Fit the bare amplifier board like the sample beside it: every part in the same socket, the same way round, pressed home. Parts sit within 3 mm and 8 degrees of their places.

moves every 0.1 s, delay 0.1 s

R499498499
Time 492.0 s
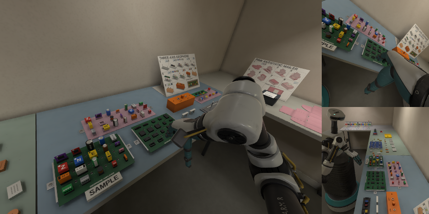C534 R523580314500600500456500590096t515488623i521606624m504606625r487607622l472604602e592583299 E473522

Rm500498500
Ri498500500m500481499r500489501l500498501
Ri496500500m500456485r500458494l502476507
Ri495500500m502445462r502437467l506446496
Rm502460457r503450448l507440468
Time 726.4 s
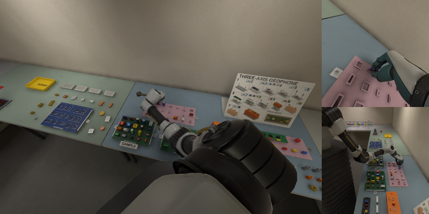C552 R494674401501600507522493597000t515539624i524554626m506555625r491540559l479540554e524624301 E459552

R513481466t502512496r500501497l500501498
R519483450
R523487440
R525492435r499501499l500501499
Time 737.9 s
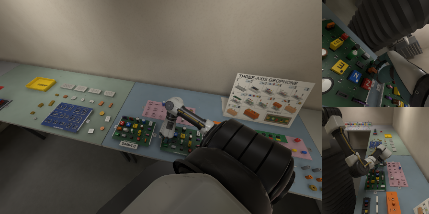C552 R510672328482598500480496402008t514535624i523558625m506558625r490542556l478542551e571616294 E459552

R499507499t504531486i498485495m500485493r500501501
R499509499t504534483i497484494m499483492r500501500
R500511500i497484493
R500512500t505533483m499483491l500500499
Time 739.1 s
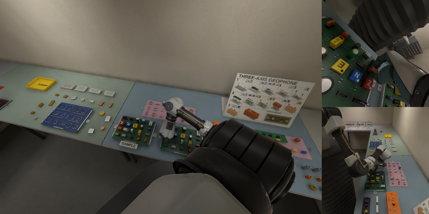C552 R510674328482598500479496402008t515535624i524558625m508558624r490543556l478541551e570617294 E459552

Rt500497500i499503500m502502499
Ri500502500
hold
R499497500m500501500
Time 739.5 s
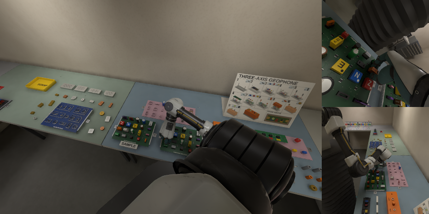C552 R510674328482598500479496402012t515532624i524560625m510559623r490543556l478541551e570617293 E459552

R499483501500501499500
R499467506500505499500t500493500i500506500m500508501r500499502l500499501
R498460520500516497500t500491500i500509500m500510501l500499503
R497462535498528495500t500493501i500508501m498508501r500498506
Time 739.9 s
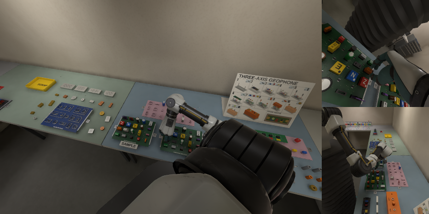C552 R509663332485599502469497405024t515527624i524566625m510567624r490542558l478540552e577608301 E459552

R496474546497537495500t500496501m497504501r500499504l501499505
R495487552496541495500
R495496554495542495500r500500502l500500503
R496501554494543495500m499500500r500500502l500500502
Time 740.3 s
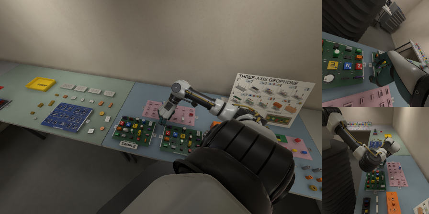C552 R508656353494600501421496439032t515523625i524570626m507570625r490541562l478539557e578599310 E459552

R496506553494543496500r500500502
R497509554493543497500r500500502l501500501
R497512554493542499500l501500501
R498514553494542500500r500500502
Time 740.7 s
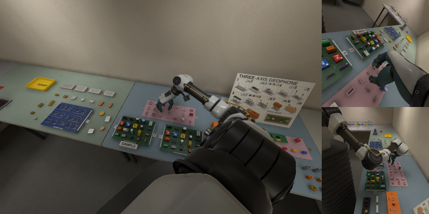C552 R507659377497600492400496498032t515523625i524570626m506570625r490541565l479539559e570603314 E459552

R498516550494541500500r500499501
R498517545495537501500
R498517533497527501500
R499516520498517501500
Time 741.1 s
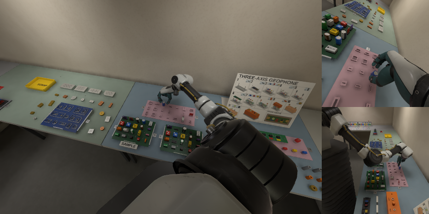C552 R507666396489599487413497549032t515523625i524570626m506570625r490540566l479539559e558607317 E459552

R499510508499508500500
hold
hold
R500499498501500500500
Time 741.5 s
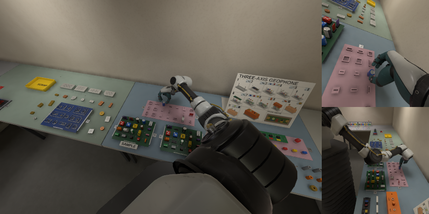C552 R507669398488598487417497555032t515523625i524570626m506570625r490540566l479539559e555608317 E459552

hold
hold
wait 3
R500498498
hold
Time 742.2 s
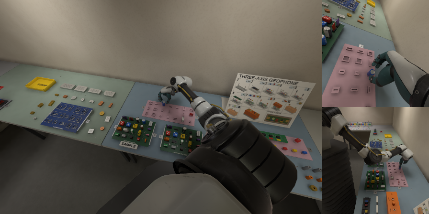C552 R507669398488598487417497555032t515523625i524570626m506570625r490540566l479539559e555608317 E459552

hold
hold
R500506499
R499513500500499500500
R499513499
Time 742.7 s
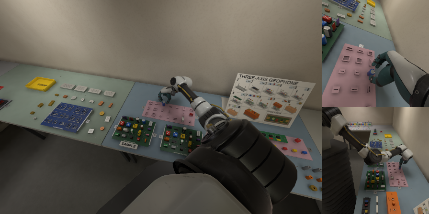C552 R507670398488598487417497555032t515523625i524570626m506570625r490540566l479539559e554609317 E459552

R499508499500499499500t500506500i499494500m500495500
R500503499
R500500498500500500500t500506500i500494500m500495500
R500498498t500505500i500494500m500495500
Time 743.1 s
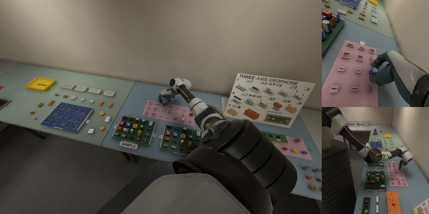C552 R507675398489598487416498554022t515528625i523565626m506566625r490540566l479539559e551609318 E459552

Rt500505500i500494500m500495500
Rt500502500m500495500
Rt500503499i500497499m500499499
Rt501507498i499496499m500498499r500500499
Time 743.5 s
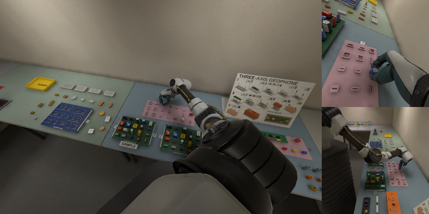C552 R507675398488598487416497554017t515530625i524561626m506562626r490540566l479539559e551609318 E459552

Rt501512496i499494498m500496498r500500497l500500498
Rt501514496i499493498m500495498
Rr500500497l501500497
Rt501512497r500500497
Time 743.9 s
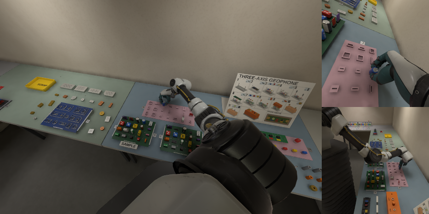C552 R507675398488598487416498554015t515532624i524561626m507562625r490540563l479539557e551609318 E459552

R499497499r500500497l501500498
R499492499r500500497l500500498
R501487496500498500500
R509481486500490500500t502512497r500501497l500500498
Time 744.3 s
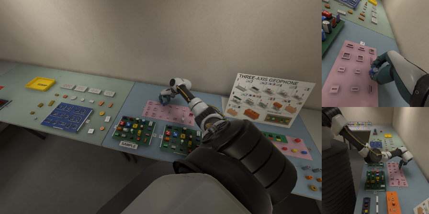C552 R507673398488598487416497554015t515532624i524561626m507562625r490540560l479540554e553609318 E459552

R518477474500481500500
R526476463500472500500
R531479455500466500500r499501499l500501499
R533481451500462501500
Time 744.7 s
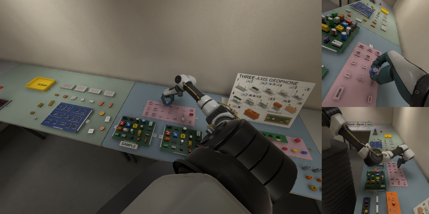C552 R516665386494599484403498524015t515532625i524561626m507562625r491541558l479540553e569601316 E459552

R533483450499462501500
R534485450499462500500i498493497r500501499l500501499
R534488450499462500500
R534492449499461500500
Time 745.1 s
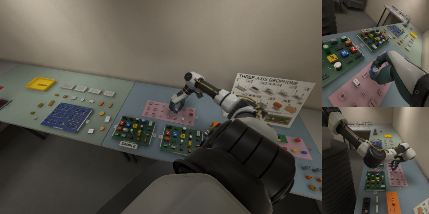C552 R528659368502599483403498476015t515532625i524560626m507562625r490541557l478541552e581592315 E459552

R534497449499461500500r500502499
R531508452499464500500
R527518459499470500500
R517524475499481500500
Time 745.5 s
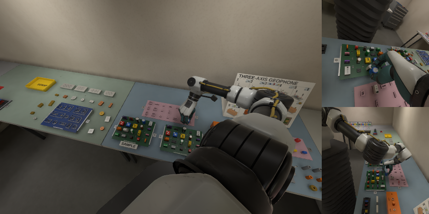C552 R544661345511599487435498424015t515532625i524561625m507562625r490543556l478541551e591580312 E459552

R507523490499492500500
R501514497
R499504499
hold
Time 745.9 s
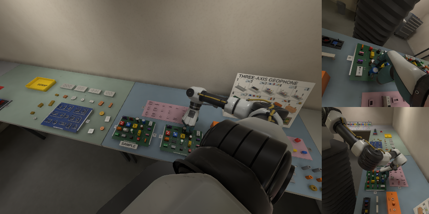C552 R548669341512598488445497417015t515532625i524561625m507562625r490543556l478541551e589589308 E459552

hold
R499500499500503500500
R499502499500505500500
R500504499500504500500
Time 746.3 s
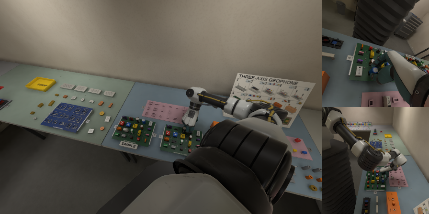C552 R548670340512598487442497418015t515532625i524561625m507562625r490543556l478541551e589589308 E459552

R499505500
hold
Rt503512496i499493498m499495498
hold
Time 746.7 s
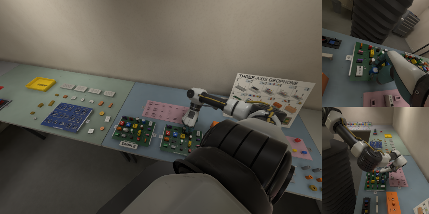C552 R548671341512598487440497420015t515531625i524560625m507562625r490543556l478541551e589590307 E459552

hold
R499503498t503519494i498489497m500492497r500499501
R500506498t504528488i497485494m500487494
R500507498t504529488i497484494
